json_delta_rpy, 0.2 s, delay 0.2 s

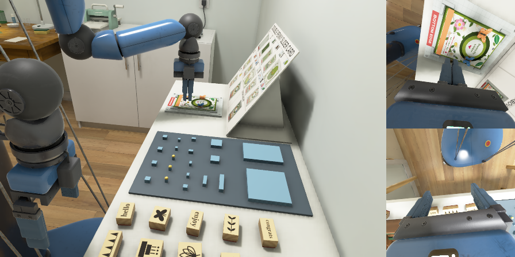R 230 -216 869, -8 0 -100, 0 100 0, 94. L 410 317 856, -1 -1 -100, 99 10 -1, 6. Base. Camera 461 -508 1226, -3 86 -52, 100 6 4

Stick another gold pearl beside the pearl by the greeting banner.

{"left": {"position": {"x": 0.6, "y": 1.0, "z": -8.3}, "rotation": {"roll": -0.2, "pitch": -0.4, "yaw": 0.1}, "grip": 0.00}}
